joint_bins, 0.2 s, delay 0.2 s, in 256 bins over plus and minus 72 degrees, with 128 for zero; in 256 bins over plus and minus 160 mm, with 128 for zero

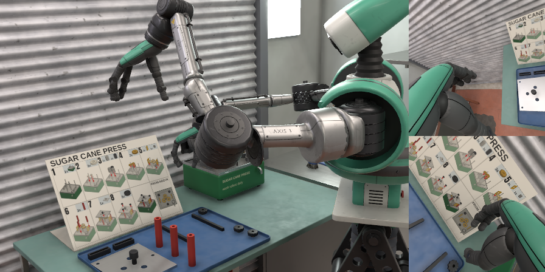R joints 69 51 -74 94 48 -67 53, 575 -225 209, -1 0 -100, 100 -9 -1, 38, tips 15 21 124, 24 73 125, 6 75 125, -10 40 66, -21 39 59. L joints 89 41 -44 95 62 -109 38, 505 208 526, 0 0 -100, -100 0 0, 96, tips 15 12 123, 21 -106 124, 4 -106 125, -13 -107 122, -28 -104 102. Torso joints 447. Base. Camera -28 1253 739, 33 -91 -26, -94 -33 -4

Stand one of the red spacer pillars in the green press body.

129 119 123 121 133 135 117 101 128 127 128 128 128 128 128 128 128 128 128 128 128 128 128 128 128 128 128 128 128 128 255 128 128 128 128 128 128 128 128 128 128 128 128 128 128 128 128 128 128 128
